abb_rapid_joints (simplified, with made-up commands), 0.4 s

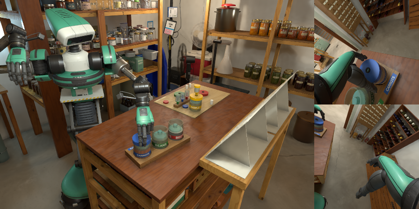R joints 99 64 -47 127 -93 109 -122, 375 -210 359, 0 0 -100, 100 0 0, 96, tips 15 -12 123, 21 106 124, 4 106 125, -13 107 122, -28 104 102. L joints 64 32 -35 71 46 -75 8, 670 257 126, 0 0 -100, -99 17 0, 96, tips 15 10 124, 23 -103 125, 6 -104 125, -10 -40 65, -22 -39 57. Torso joints 285. Base. Camera 1440 76 686, -85 28 -45, 31 95 0
T_ROB_R: MoveAbsJ [99.2,63.6,-46.9,127.4,-93.3,108.9,-122.1], v10, fine, tool0;
T_ROB_R: g_MoveTo 96.0;
T_ROB_R: Set_thumb [15.0,-12.0,123.1];
T_ROB_R: Set_index [21.1,105.7,124.2];
T_ROB_R: Set_middle [4.0,106.3,125.3];
T_ROB_R: Set_ring [-12.5,106.7,121.6];
T_ROB_R: Set_little [-28.1,104.4,102.2];
T_ROB_L: MoveAbsJ [64.0,32.4,-35.1,70.9,45.9,-75.3,7.7], v10, fine, tool0;
T_ROB_L: g_MoveTo 96.0;
T_ROB_L: Set_thumb [15.1,10.4,123.6];
T_ROB_L: Set_index [23.4,-102.8,125.3];
T_ROB_L: Set_middle [5.7,-104.2,125.2];
T_ROB_L: Set_ring [-10.1,-39.9,65.2];
T_ROB_L: Set_little [-21.8,-39.2,57.1];
Set_torso [284.7];
Set_base [0.0,0.0,0.0];

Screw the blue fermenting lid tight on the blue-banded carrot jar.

T_ROB_R: MoveAbsJ [99.1,63.6,-47.0,127.5,-93.4,108.9,-122.1], v10, fine, tool0;
T_ROB_L: MoveAbsJ [67.0,24.7,-41.0,69.7,18.8,-92.1,57.7], v80, fine, tool0;
T_ROB_L: g_MoveTo 91.4;
T_ROB_L: Set_thumb [15.1,4.3,124.6];
T_ROB_L: Set_index [23.4,-99.7,125.3];
T_ROB_L: Set_middle [5.9,-99.2,125.2];
T_ROB_L: Set_ring [-10.1,-40.0,66.2];
T_ROB_L: Set_little [-20.7,-39.2,59.5];
Set_base [-0.1,-0.1,0.0];
